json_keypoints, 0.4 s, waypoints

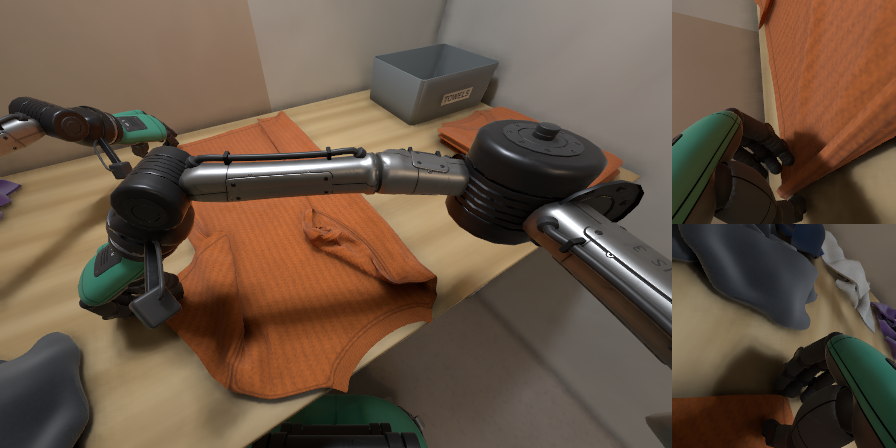R 330 264 17, 9 8 -99, -39 92 4, 29, tips 15 25 124, 21 69 125, 4 69 125, -13 70 122, -28 72 109. L 708 446 16, 42 41 -81, -77 64 -7, 29, tips 15 -25 125, 21 -69 125, 4 -69 125, -13 -70 121, -28 -72 109. Base. Head 0 34. Camera 212 0 347, 62 0 -78, 0 -100 0
{"right": {"points": [319.6, 254.7, 135.8, 339.6, 241.5, 15.7, 320.7, 286.7, 17.6], "thumb": [14.7, 25.2, 124.2], "index": [21.0, 69.1, 125.2], "middle": [4.0, 69.4, 125.3], "ring": [-12.5, 70.2, 121.5], "little": [-27.6, 72.1, 109.3]}, "left": {"points": [658.6, 396.0, 113.6, 689.7, 461.3, 14.7, 727.3, 429.9, 18.0], "thumb": [15.0, -24.7, 124.5], "index": [21.2, -68.8, 125.2], "middle": [4.1, -68.8, 125.0], "ring": [-12.5, -69.5, 121.5], "little": [-27.8, -71.6, 109.2]}, "base": [0.0, 0.0, 0.000], "head": [0.000, 0.602]}

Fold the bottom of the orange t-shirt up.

{"right": {"points": [320.9, 252.8, 134.6, 338.8, 244.2, 14.7, 323.7, 280.4, 16.2], "thumb": [14.7, 30.0, 124.4], "index": [21.0, 65.1, 125.2], "middle": [3.9, 63.5, 125.3], "ring": [-12.5, 64.1, 121.6], "little": [-27.6, 66.1, 109.4]}, "left": {"points": [661.1, 395.2, 112.2, 695.9, 457.1, 13.6, 725.4, 432.4, 16.1], "thumb": [15.0, -30.7, 124.5], "index": [21.2, -63.5, 125.3], "middle": [4.1, -64.8, 125.0], "ring": [-12.5, -63.5, 121.5], "little": [-27.9, -65.6, 109.2]}, "base": [0.0, 0.1, 0.000], "head": [0.003, 0.601]}
